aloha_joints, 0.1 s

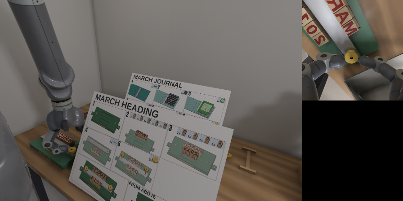R joints -52 38 -9 136 41 10 21, 313 243 842, 0 0 -100, 93 -37 0, 26, tips 0 -26 158, 30 124 158, 0 23 160, -30 124 158. Torso joints 840. Base. Camera 159 -292 1265, 67 62 -42, 69 -73 2
[-0.912, 0.671, -0.155, 2.371, 0.721, 0.167, 0.365, 0.17, 0.000, -0.026, 0.158, 0.030, 0.124, 0.158, 0.000, 0.023, 0.160, -0.030, 0.124, 0.158, 0.840, 0.000, 0.000, 0.000]

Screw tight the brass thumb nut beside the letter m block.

[-0.872, 0.666, -0.112, 2.367, 0.536, 0.155, 0.165, 0.17, 0.000, -0.026, 0.158, 0.030, 0.124, 0.157, 0.000, 0.023, 0.160, -0.030, 0.124, 0.157, 0.840, 0.000, 0.000, 0.000]
